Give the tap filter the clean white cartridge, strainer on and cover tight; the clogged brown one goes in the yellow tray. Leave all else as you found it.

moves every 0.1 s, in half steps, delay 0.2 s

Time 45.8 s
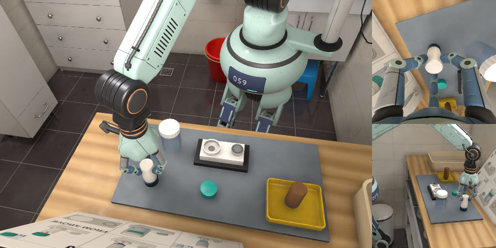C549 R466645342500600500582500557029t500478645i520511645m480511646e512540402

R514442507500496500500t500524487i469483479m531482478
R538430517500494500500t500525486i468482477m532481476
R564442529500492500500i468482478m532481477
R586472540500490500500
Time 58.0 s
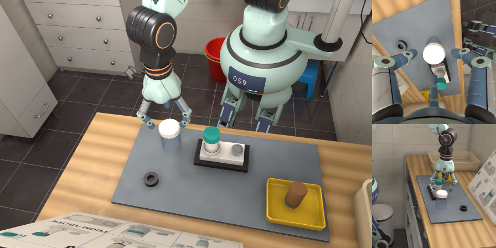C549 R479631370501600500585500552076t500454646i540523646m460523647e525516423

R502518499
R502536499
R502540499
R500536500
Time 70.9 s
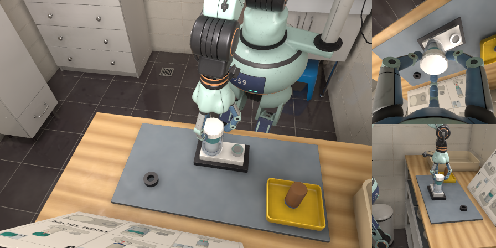C549 R509632361500600500534500406053t500466646i530517647m469518646e536513422

R500500500500606500500t500525490i467483482m532480483
R500500500500606500500t500524490i468483483m531481483
R500500500500606500500m530481484
R500500500500606500500t500523491i469484484
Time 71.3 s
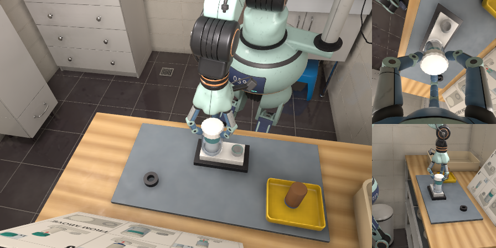C549 R509632361500600500466500406050t500467646i530516646m471517646e536513422

R500500500500606500500m530482485
R500500500500608500500
R500500500500608500500
R500500500500606500500
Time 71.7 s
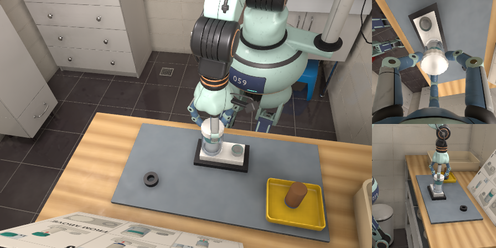C549 R509632361500600500409500460051t500467646i530516646m471517646e536513421

R500500500500608500500
R500500500500608500500
R500500500500606500500i469485485m529481485
R500500500500606500500
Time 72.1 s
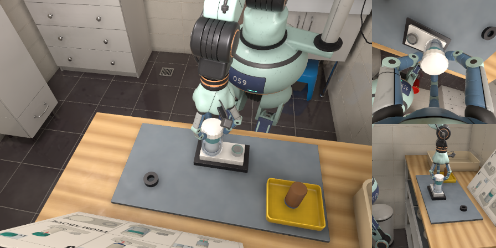C549 R509632361500600500408500539051t500467646i530516646m471517646e536513421

R500500500500606500500
R500500500500606500500
R500500500500590500500
R501500502500566500500
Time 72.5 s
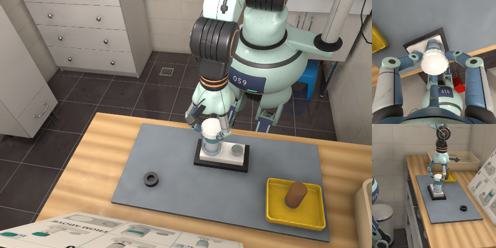C549 R509632361500600500455500589051t500467646i530516646m471517646e536513421

R501498502500538500500
hold
hold
hold
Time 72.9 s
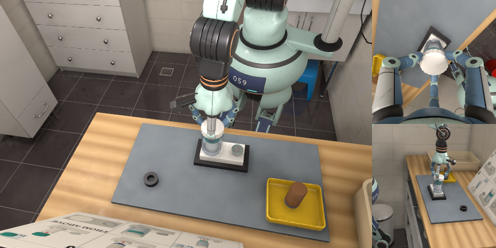C549 R509632361500600500514500599051t500467646i530516646m471517646e536513421

R500500500
Rt500517494i476488490m522486490
R500500500502498499500t500506499i491496498m508495498
R500500500502496499500t500499500i501500500m499500500
R500500500500494500500t500497500i503502500m498502500
R501500502500490500500t500496500i504502500m497503500
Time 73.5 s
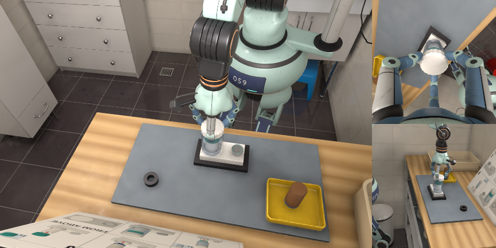C549 R509632361500600500515500599052t500466646i530516646m470517646e536513421

R502500499500468500500t500493500i506504500m495504500
R502500499500444500500t500494500
R500500500500418500500t500497500i503502500
R498500501500400500500
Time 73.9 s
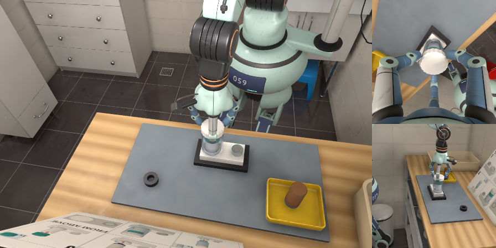C549 R509632361500600500502500600061t500461646i534519646m467520646e536513421

R500500500499394498500
R500500500499390498500
R500500500500392500500
R500500500500392500500
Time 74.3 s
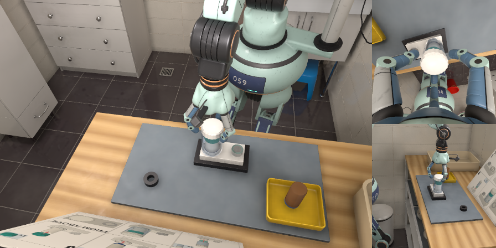C549 R509632361500600500437500577068t500458646i537521646m464521646e536513421

R500500500499392498500
R500500500499392498500
R500500500500390500500
R500500500500392500500
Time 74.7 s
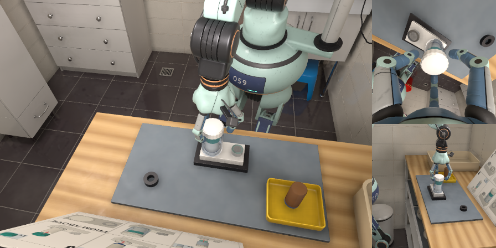C549 R509632361500600500400500506068t500458646i537521646m464521646e536513421

R499500498500392500500
R499500498500390500500
R500500500499388498500
R500500500499392498500
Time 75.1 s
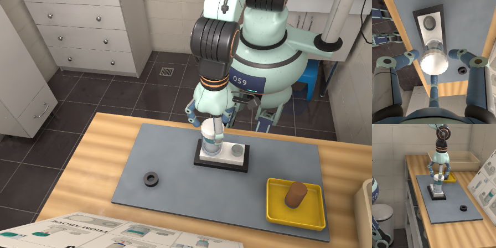C549 R509632361500600500428500431068t500458646i537521646m464521646e536513421

R500500500500392500500
R500500500500394500500
R500500500500408500500
R500500500500428500500
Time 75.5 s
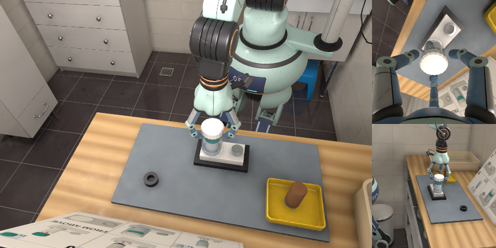C549 R509632361500600500503500400068t500458646i537521646m464521646e536513421

R500500500500460500500
hold
hold
R500500500500502500500t500505500i495498500m504497500
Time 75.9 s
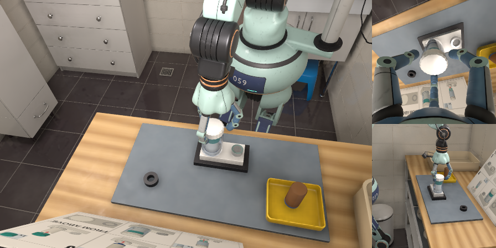C549 R509632361500600500553500415068t500458646i537521646m464521646e536513421

R500500500500504500500t500502500i497498500m503498500
R500500500500504500500t500512498i485491496m515491496
R500500500500504500500t500504500i496498500m504498500
R500500500500504500500t500503501i501501501m499500501
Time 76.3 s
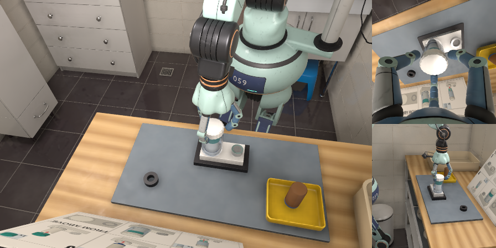C549 R509632361500600500553500415064t500460646i535520646m465520646e536513421

R500500500500510500500t500508498i488494497m511493497
R500500500500530500500t500520493i473485488m526484488
R500500500500552500500t500529487i464480479m536479479
R500500500500576500500t500528488m535480480
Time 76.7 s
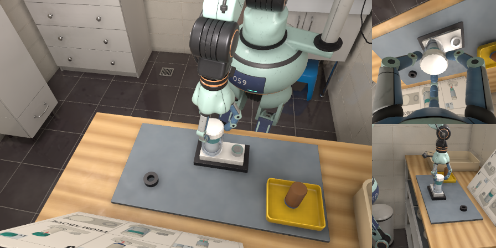C549 R509632361500600500548500413054t500465646i530517646m470518646e536513421

R500500500500594500500i465481480
R500500500500598500500
R500500500501600502500
R500500500501602502500
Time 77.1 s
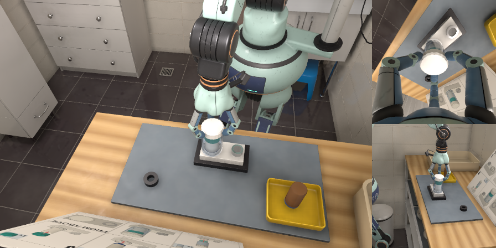C549 R509632361500600500496500400050t500466645i529516645m472517645e536513421

R500500500500602500500
R500500500500602500500
R500500500500600500500
R500500500500600500500
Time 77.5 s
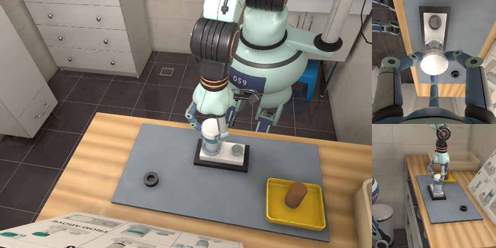C549 R509632361500600500428500431050t500466645i529516645m472517645e536513421

R500500500500600500500i464482480m534479480
R500500500500602500500
R500500500500600500500
R500500500500584500500
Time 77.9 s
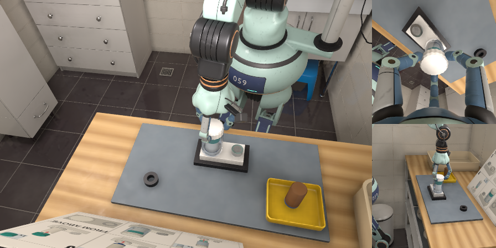C549 R509632361500600500400500499050t500466645i529516645m472517645e536513421

R500500500502566499500
R500500500502550499500
R500498500500536500500
R500498500500532500500
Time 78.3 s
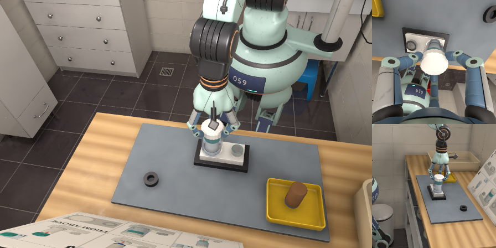C549 R509632361500600500420500560050t500466645i529516645m471517645e536513421

R500500500500532500500
R500500500500532500500i464483480
R500498500500532500500
R500500500500534500500
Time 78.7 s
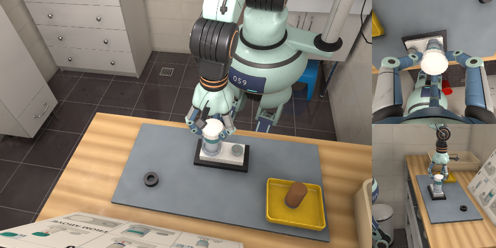C549 R509633361500600500438500579050t500466645i530515645m472518645e536513421

R500500500500532500500i463485480m532478481
R500498500502524499500
R500500500502516499500
R500500500500514500500
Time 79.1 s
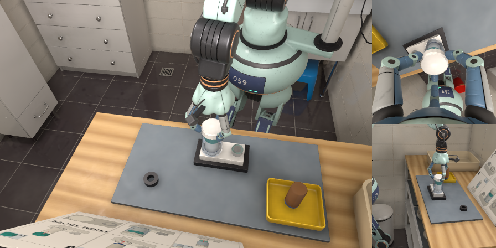C549 R509633361500600500458500591050t500466645i530515645m473518645e536513421

R500498500500514500500i462486481m532477481
R500500500500500500500
Ri460488480m530475481
hold
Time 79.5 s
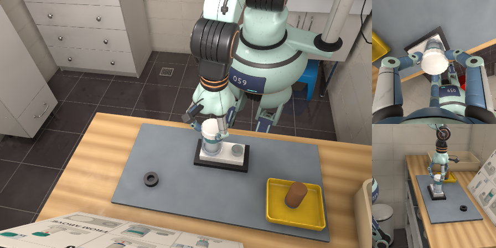C549 R509633361500600500467500594050t500467645i531514645m474519645e536513421

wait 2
Rt500525490i462486480m530478482
Rt500513496i481493494m515488494
R500498500t500499500i500500501m500500501
Rt500498500i502501500m498501500
Rt500496500i503502500m497502500
Rt500489501i509507500m489505500
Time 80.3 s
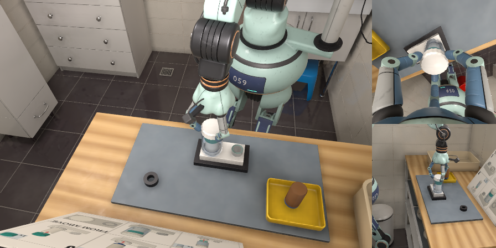C549 R509632361500600500464500593052t500465646i532515646m472519646e536513421

R500494500t500476501i520514500m476511500
R500478500m479510500
R501456502i511508500m487506500
R505434509
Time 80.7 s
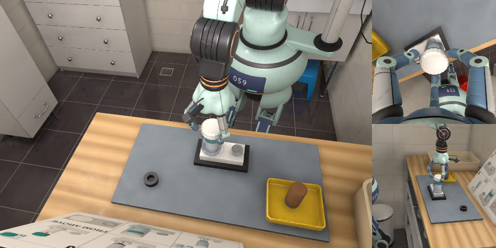C549 R509632361500600500465500594078t500452647i541522647m461524647e536513421

R508420519
R517422538
R527432556
R532444565
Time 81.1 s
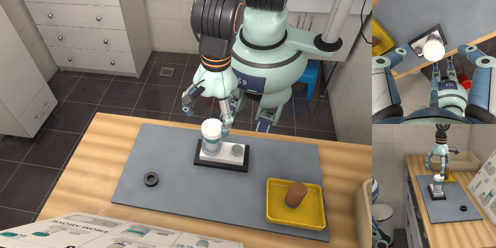C549 R510618363500600500465500594104t500440647i552530647m448530647e540508429

R533454566
R525468555
R517478538502500499500
R507488518
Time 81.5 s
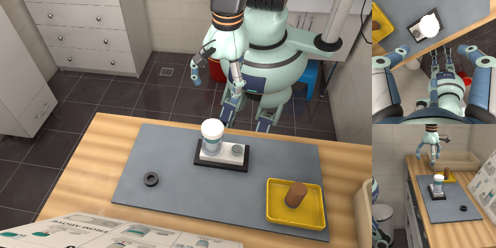C549 R516605376500600499465500594104t500440647i552530647m448530647e548502446

R504498505
hold
hold
hold
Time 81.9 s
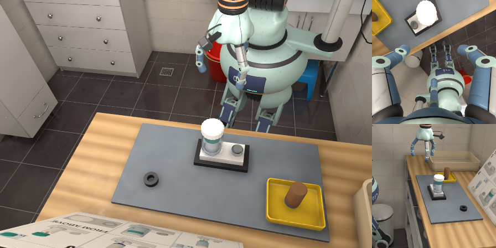C549 R518602381500600500465500594104t500440647i552530647m448530647e550500452

hold
hold
hold
hold
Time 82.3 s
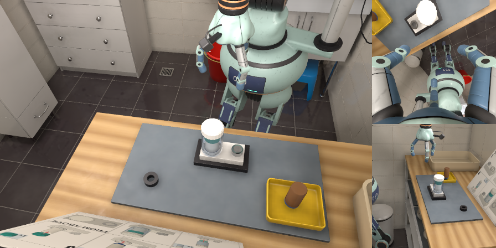C549 R519603381500600500465500594104t500440647i552530647m448530647e550501452

hold
hold
hold
hold
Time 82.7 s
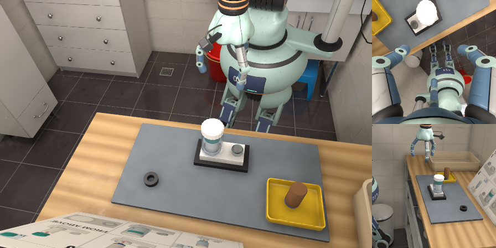C549 R519603381500600500465500594104t500440647i552530647m448530647e550501452

done
